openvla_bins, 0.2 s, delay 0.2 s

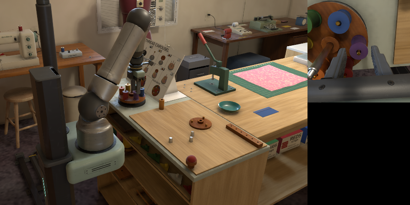R -96 -67 1712, -3 90 44, 52 39 -76, 41. Base. Camera 786, 3 -90 -44

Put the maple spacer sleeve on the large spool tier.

151 128 120 128 128 128 96 128 128 128
